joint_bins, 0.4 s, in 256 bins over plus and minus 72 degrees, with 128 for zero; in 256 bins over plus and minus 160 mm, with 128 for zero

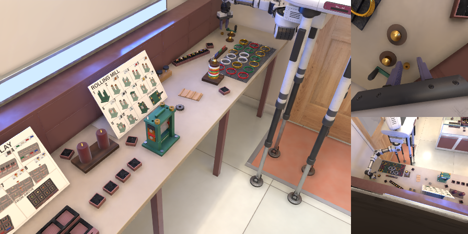R joints 67 87 -91 72 -92 89 -144, 773 -321 82, -1 0 -100, 52 86 0, 37. Torso joints 634. Base. Camera -194 1674 1110, 43 -61 -66, -82 -58 0

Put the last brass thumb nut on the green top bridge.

125 127 127 118 127 126 115 85 128 128 128 128
